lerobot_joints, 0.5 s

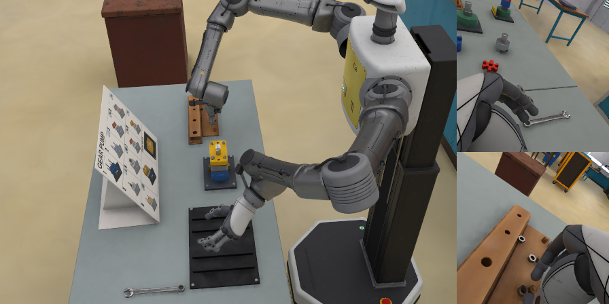R joints 93 42 -122 92 -98 80 -18, 565 -276 28, 4 -5 -100, -3 -100 5, 9, tips 17 33 122, 18 69 124, 7 47 80, -11 44 71. L joints 81 83 -100 127 -153 72 7, 596 383 157, 76 -27 -59, -18 -96 21, 68, tips 12 -9 134, 26 -93 135, 7 -93 135, -11 -44 71. Torso joints 764. Base. Camera 555 1336 1279, -2 -75 -66, -100 6 -3
{"right_j1.pos": 93.3, "right_j2.pos": 42.0, "right_j3.pos": -121.5, "right_j4.pos": 91.6, "right_j5.pos": -98.1, "right_j6.pos": 80.5, "right_j7.pos": -18.4, "right_grip.pos": 9, "right_thumb_x.pos": 16.7, "right_thumb_y.pos": 32.8, "right_thumb_z.pos": 122.3, "right_index_x.pos": 17.9, "right_index_y.pos": 69.1, "right_index_z.pos": 123.8, "right_middle_x.pos": 7.1, "right_middle_y.pos": 46.7, "right_middle_z.pos": 79.8, "right_ring_x.pos": -10.5, "right_ring_y.pos": 43.6, "right_ring_z.pos": 71.2, "left_j1.pos": 80.9, "left_j2.pos": 82.8, "left_j3.pos": -99.8, "left_j4.pos": 126.6, "left_j5.pos": -153.3, "left_j6.pos": 71.7, "left_j7.pos": 7.3, "left_grip.pos": 65, "left_thumb_x.pos": 11.7, "left_thumb_y.pos": -8.7, "left_thumb_z.pos": 133.9, "left_index_x.pos": 25.8, "left_index_y.pos": -92.5, "left_index_z.pos": 135.5, "left_middle_x.pos": 7.3, "left_middle_y.pos": -92.6, "left_middle_z.pos": 135.1, "left_ring_x.pos": -10.7, "left_ring_y.pos": -43.6, "left_ring_z.pos": 71.2, "t1.pos": 764.4, "forward.pos": 0.0, "left.pos": 0.0, "turn_left.pos": 0.0}

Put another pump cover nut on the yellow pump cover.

{"right_j1.pos": 91.2, "right_j2.pos": 40.8, "right_j3.pos": -121.7, "right_j4.pos": 89.0, "right_j5.pos": -99.2, "right_j6.pos": 79.3, "right_j7.pos": -18.7, "right_grip.pos": 9, "right_thumb_x.pos": 16.9, "right_thumb_y.pos": 32.7, "right_thumb_z.pos": 122.3, "right_index_x.pos": 17.6, "right_index_y.pos": 68.0, "right_index_z.pos": 123.7, "right_middle_x.pos": 7.1, "right_middle_y.pos": 46.7, "right_middle_z.pos": 79.8, "right_ring_x.pos": -10.5, "right_ring_y.pos": 43.6, "right_ring_z.pos": 71.3, "left_j1.pos": 80.9, "left_j2.pos": 82.8, "left_j3.pos": -99.8, "left_j4.pos": 126.6, "left_j5.pos": -153.4, "left_j6.pos": 71.7, "left_j7.pos": 7.3, "left_grip.pos": 66, "left_thumb_x.pos": 11.5, "left_thumb_y.pos": -8.2, "left_thumb_z.pos": 133.8, "left_index_x.pos": 25.7, "left_index_y.pos": -92.6, "left_index_z.pos": 135.5, "left_middle_x.pos": 7.2, "left_middle_y.pos": -93.4, "left_middle_z.pos": 135.1, "left_ring_x.pos": -10.8, "left_ring_y.pos": -43.2, "left_ring_z.pos": 70.6, "t1.pos": 764.3, "forward.pos": 0.0, "left.pos": 0.0, "turn_left.pos": 0.0}
